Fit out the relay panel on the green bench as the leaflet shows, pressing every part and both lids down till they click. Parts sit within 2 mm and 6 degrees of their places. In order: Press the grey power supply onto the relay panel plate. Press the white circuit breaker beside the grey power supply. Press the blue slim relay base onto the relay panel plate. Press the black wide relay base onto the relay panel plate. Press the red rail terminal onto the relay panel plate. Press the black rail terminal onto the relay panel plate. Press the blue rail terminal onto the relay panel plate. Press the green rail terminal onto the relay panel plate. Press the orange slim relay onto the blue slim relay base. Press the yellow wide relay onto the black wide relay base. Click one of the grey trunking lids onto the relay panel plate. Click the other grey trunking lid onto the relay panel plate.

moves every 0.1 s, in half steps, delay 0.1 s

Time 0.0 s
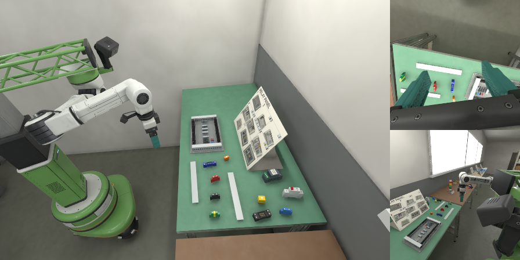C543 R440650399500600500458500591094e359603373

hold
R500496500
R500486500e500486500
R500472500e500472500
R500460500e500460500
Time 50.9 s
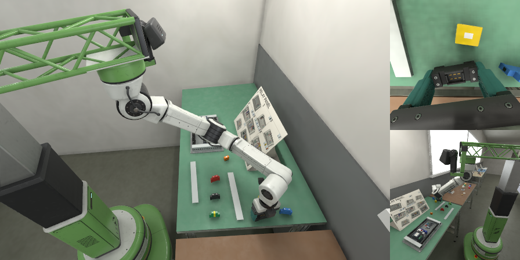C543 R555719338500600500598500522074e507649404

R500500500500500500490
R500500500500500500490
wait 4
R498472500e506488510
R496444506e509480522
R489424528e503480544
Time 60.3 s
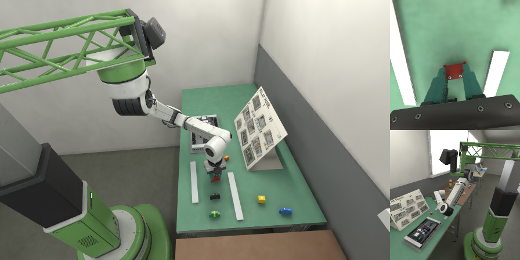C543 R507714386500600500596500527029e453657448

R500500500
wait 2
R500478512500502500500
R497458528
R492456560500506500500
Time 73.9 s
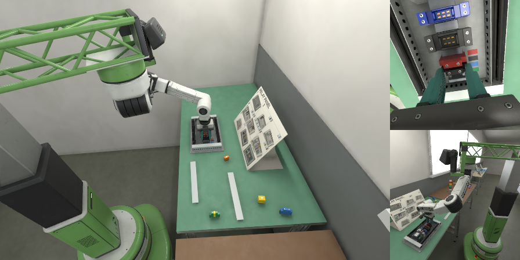C543 R498712456500600500600500503038e426618475

R519452473
R538454445500504500500
R555468424500506500504
R561484414
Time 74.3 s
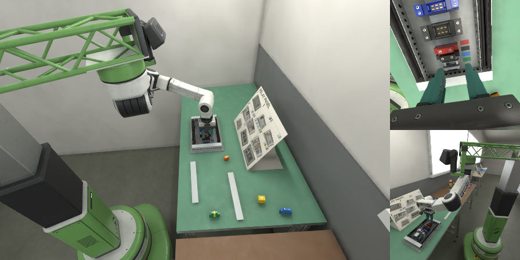C543 R503704450500600500600500502038e430615476

R563494410500504500500
R561498410500504500500
R563500410500504500500
R563500412500506500500
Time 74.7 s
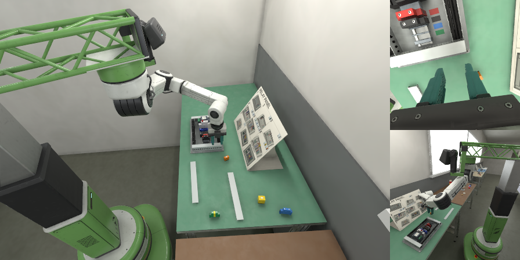C543 R517702429500600500600500498042e454621473

R563500412500506500500
R561500412500504500500e597516461
R563500410500504500500
R563500410500504500500
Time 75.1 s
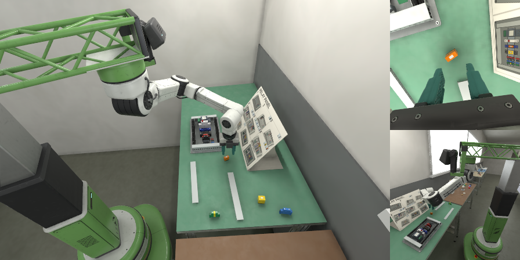C543 R531702410500600500600500495042e475625465

R561500410500504500500
R563498412500504498500
R563498410500506498500e582506435
R563500410e580502429
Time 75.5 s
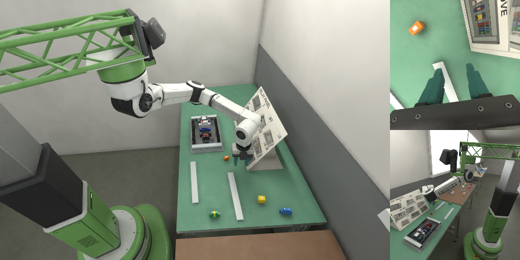C543 R544702391500600500600500492042e493628451

R563500412500504500500e575500424
R561500412498506500500e569500420
R561498410498506498500e565498416
R563498410500504498500e559496412
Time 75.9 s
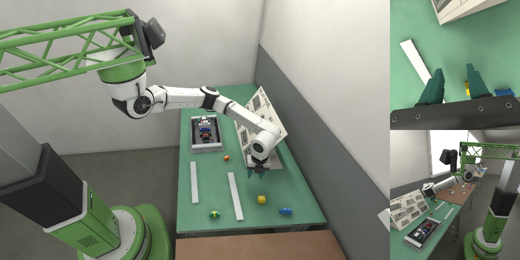C543 R555702375499600500599501488042e505628438

R563498412500504498500e555492406
R563500412500504498500e551490402
R563502412500504498500e545488397
R563504412500504498500e538490389
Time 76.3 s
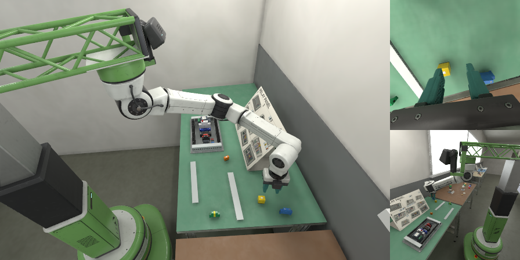C543 R569702356499600500599501485042e517627418

R554512426500504498500e525492397
R540524445
R525524469498502498500
R510512488
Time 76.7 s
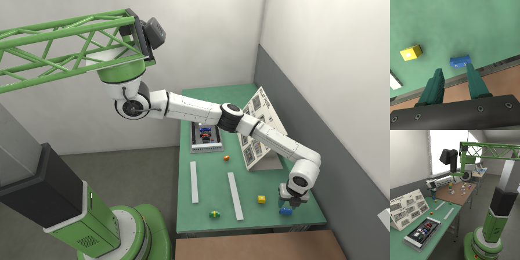C543 R580706339499600500598501483042e523626394

hold
hold
R500500500
R500502500
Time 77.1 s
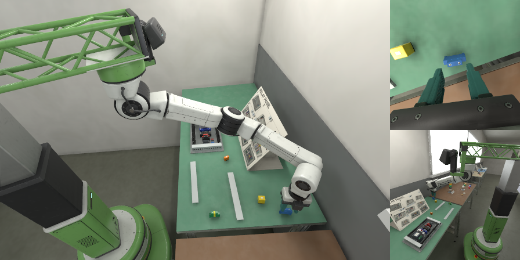C543 R581706338500600500598500482042e523626394

R500514502
R500528502
R500536502
R502534500
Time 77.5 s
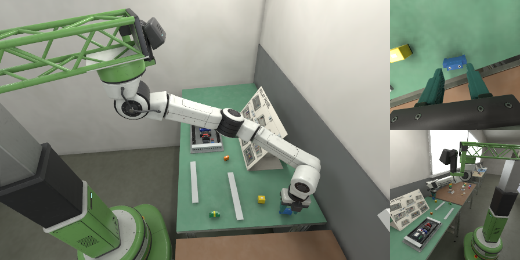C543 R581710338500600499598500482042e523627392

R502522502
hold
hold
R498500498502500500460
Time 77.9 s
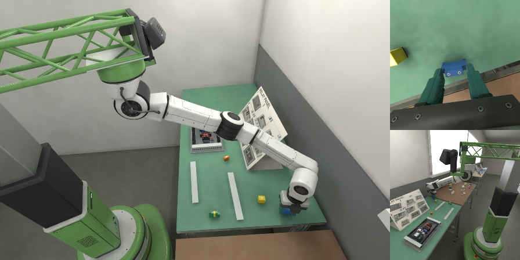C543 R582714339500600500598500482042e522629390

R498500498502500500460
R500500500500500500460
hold
hold
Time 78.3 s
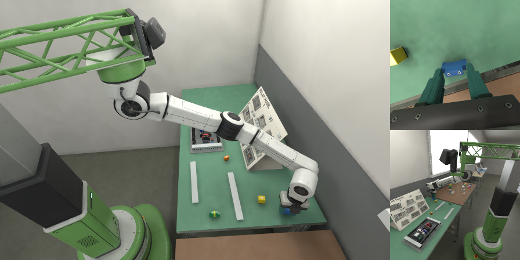C543 R581714339500600500598500482037e522629390

R498498500500500500467
hold
hold
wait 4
R498476502
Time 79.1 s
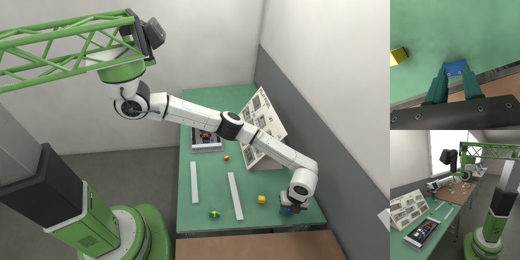C543 R581714339500600500598500482029e522629390

R494450510
R477436533500498500500e504476574
R458440555500496502500
R445458576500496502500
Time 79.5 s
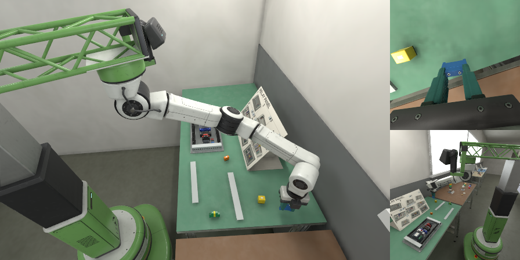C543 R579706341501600500598499483029e523626398

R437480586500496502500
R433496590500496502500e454512607
R433500588500494502500e451506600
R433500590
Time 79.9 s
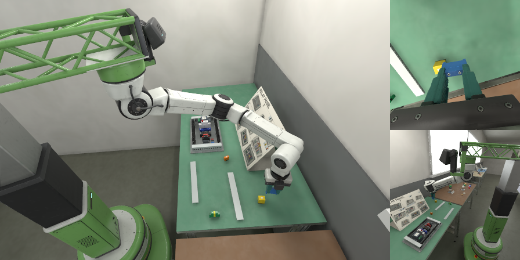C543 R567700358501600500599499486029e516627422

R433500590500496502500
R435500590500494502500
R435500590e429498582
R435500590502496502500
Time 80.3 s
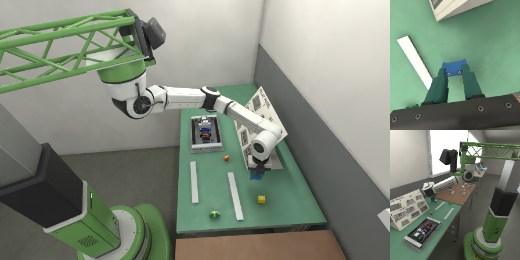C543 R553700377500600499599499489029e502628442

R433498590502496502500
R433500590500496500500
R435500590500494500500
R435498588e410482559
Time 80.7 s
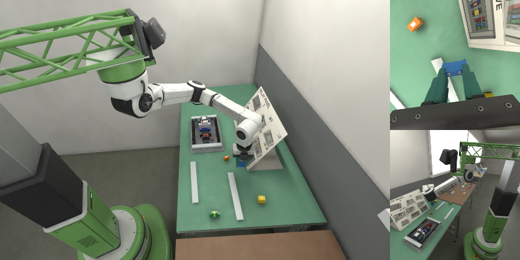C543 R539700396501600500600499492029e485627458

R435498588500496502500e410476553
R435498590500496502500
R435500588500494502500
R435498588
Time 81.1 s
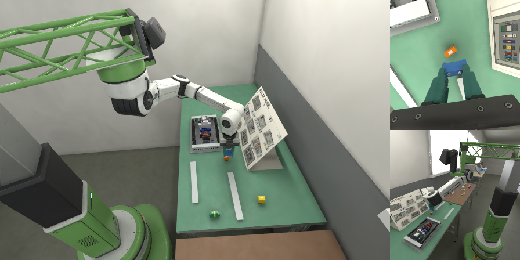C543 R524700418500600500600500496029e460622471

R435500588500496500500
R435498590500496500500
R435500588500494500500
R435506588e410470509
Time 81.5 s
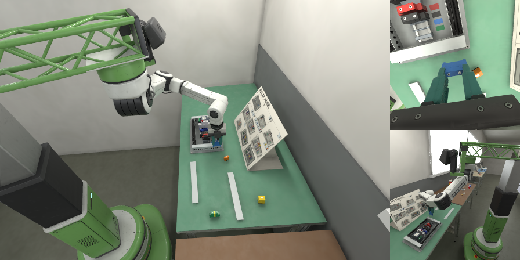C543 R510700437500600500600500500029e438617476

R439518582500496500500
R456532561
R475540533500498500500
R487528516502498502500
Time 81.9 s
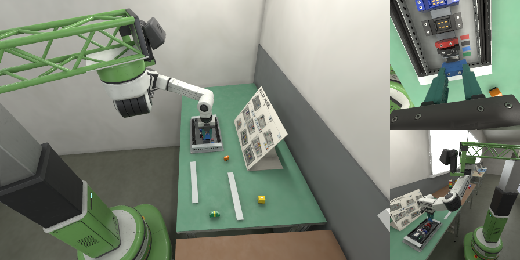C543 R499705451500600499600500502029e426616475

hold
hold
hold
R502504500
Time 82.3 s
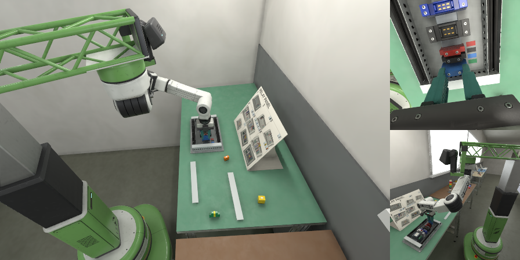C543 R498707453499600500600501503029e426616475

R502510500
R500520500
R500526500500500498500
R500530500
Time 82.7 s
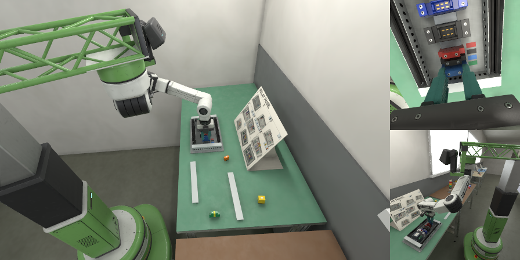C543 R499710453500600500600500503029e426618475

R498532500
R498526500
hold
R498506500
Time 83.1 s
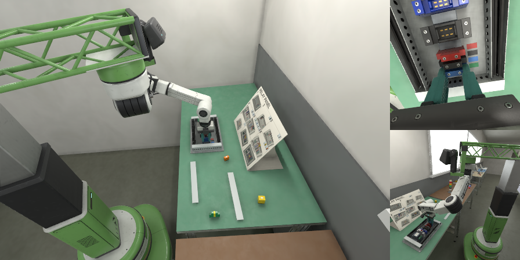C543 R499713453500600500600500503029e426620474

R498496500
R498494500
hold
hold
R500494500500500502510
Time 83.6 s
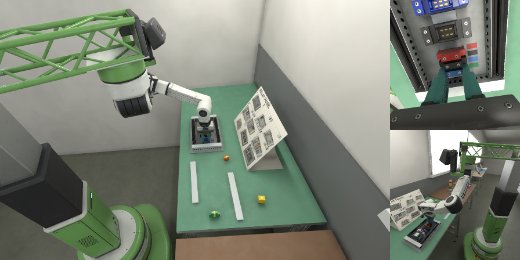C543 R499713453501600500600499503029e426620474

R500494500500500502509
hold
hold
hold
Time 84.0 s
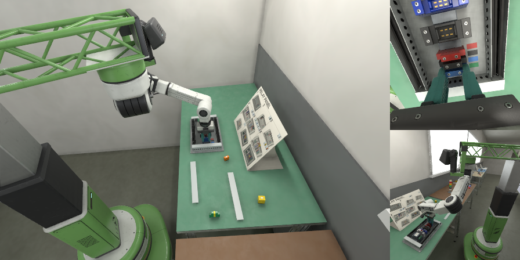C543 R499712453500600500600500503036e426620474

hold
R500488494
R501468482
R502460454500500500504
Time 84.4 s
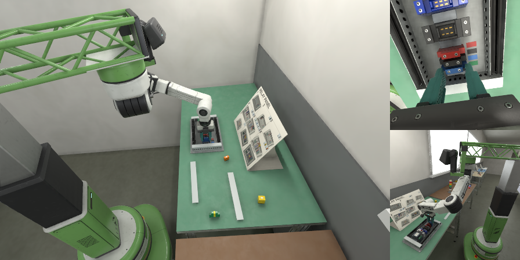C543 R499709451500600500600500503038e426618475

R503468420
R503480398
R504490388
R506496386
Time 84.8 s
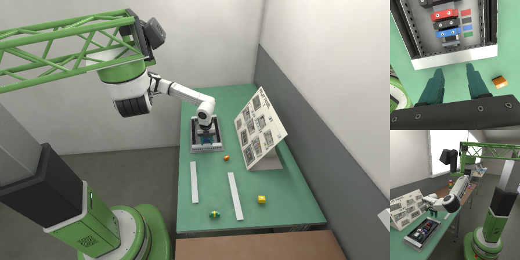C543 R499704435500600500600500503042e430619475

R506496386
R504496388
R504498388
R506498388
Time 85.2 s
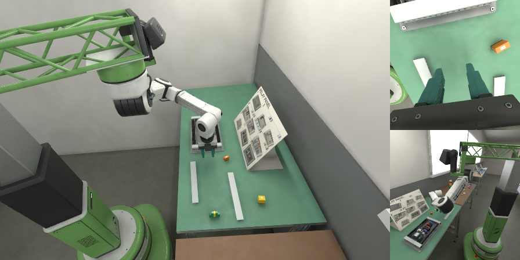C543 R500704408500600500600500503042e447631470

R506498386
R504496386
R504496388
R504498388500498500500
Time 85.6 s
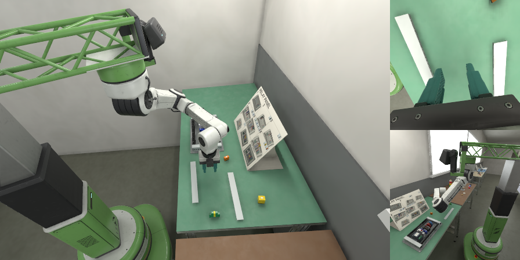C543 R501703387500600500600500503042e460640462

R506498388
R506498388
R504498388e581530411
R504500388e595508411
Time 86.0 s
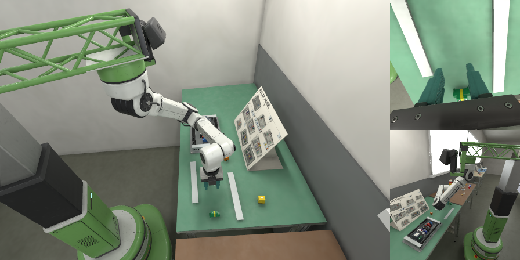C543 R502703363499600500600501504042e476652444

R504500388e589500407
R503508402e559510414
R502522426
R501524456
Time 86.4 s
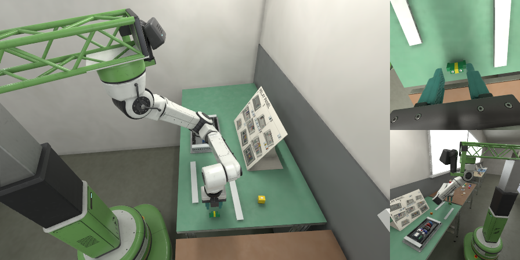C543 R503704341499600501600501504042e493654425

R503512482
hold
hold
hold
R500514502
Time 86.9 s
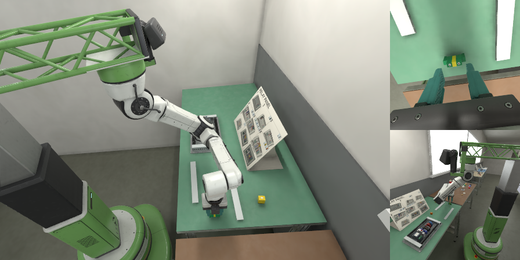C543 R503706337500600500600500504042e494656420

R500530502
R500536502
R500532500
R500520502
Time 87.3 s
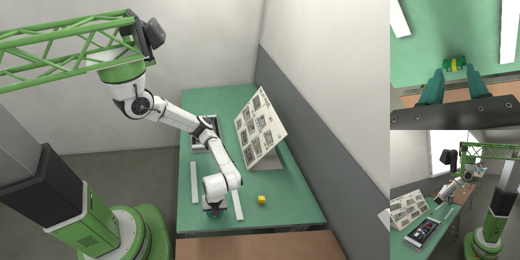C543 R503711338500600500600500504042e493657420

R500508500
R500500500
R500500500500502500460
R500500500500502500460
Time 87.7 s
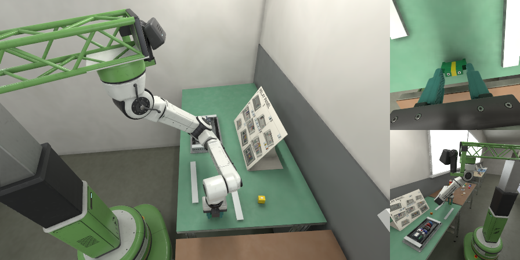C543 R503714338500600500600500503042e492657420

R500498500500500500460
hold
hold
R498500500500500500466
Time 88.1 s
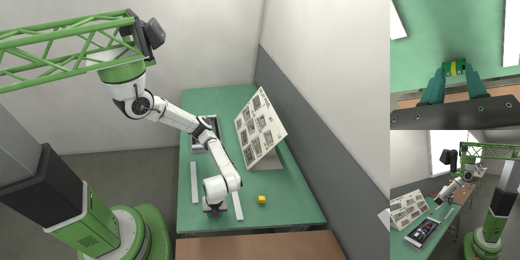C543 R503714338500600500600500503034e492657420

hold
hold
R500500500
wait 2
R500478510
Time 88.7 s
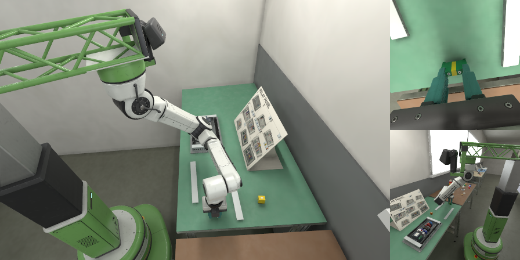C543 R503714338500600500600500503029e492657420

R499456524
R498456558
R495470590
R494482608
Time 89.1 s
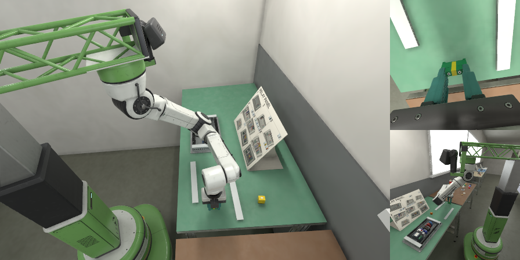C543 R503706349500600500600500503029e489653431

R494490612
R496492612
R494492612
R494492612
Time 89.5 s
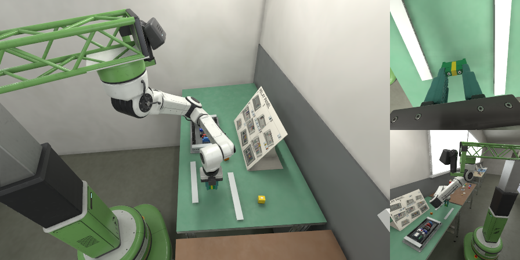C543 R502705370500600500600500503029e481645447

R494492612
R496492612
R496492612
R494492612
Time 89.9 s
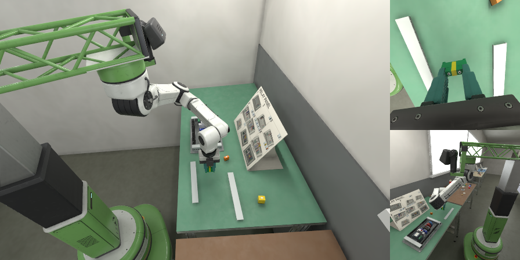C543 R501703394500600500600500503029e465633465

R494492612
R494492612
R494492612
R494492612
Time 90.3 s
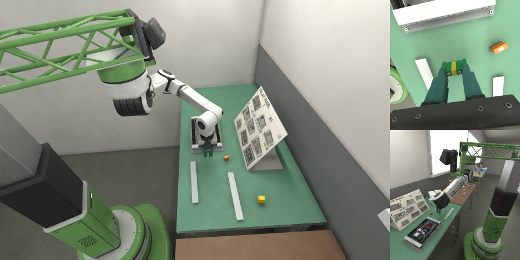C543 R500701418500600500600500503029e448619475

R496494612
R496500610
R497508604
R496526574
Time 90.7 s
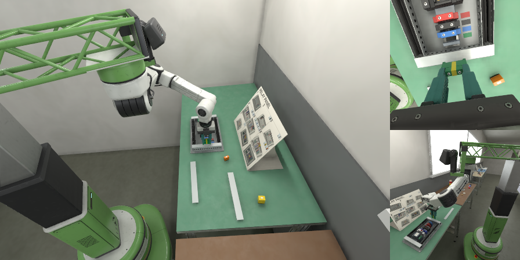C543 R499701441500600500600500503029e435609478

R497540542
R499530516
hold
hold
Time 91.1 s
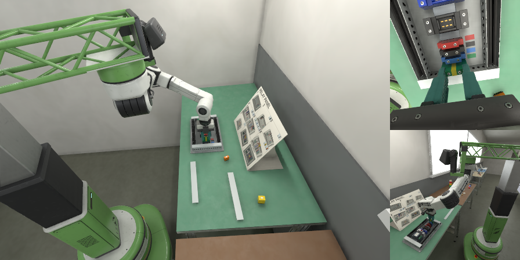C543 R499707449500600500600500503029e431610478

R500500498
hold
R500502498
R500504498
R500512498
R500524500
